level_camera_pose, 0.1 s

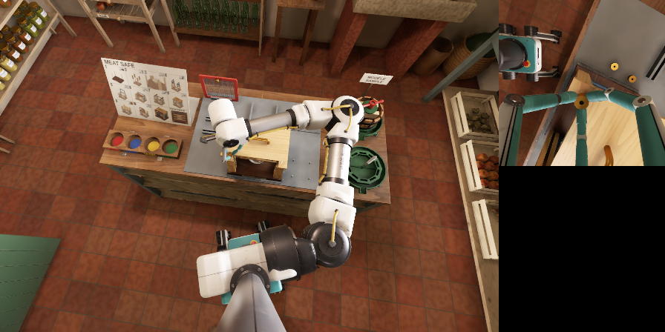R -85 874 388, -1 100 0, 23 0 97, 14, tips 0 -14 197, 11 6 197, -12 7 197. Base. Camera 1087, 0 93 36, 100 0 0
R479719347499600500523500597014t500500500i500500500m500500500 B500500500

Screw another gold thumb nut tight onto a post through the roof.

R479718347499600500526501597059t500539481i453473470m548473468
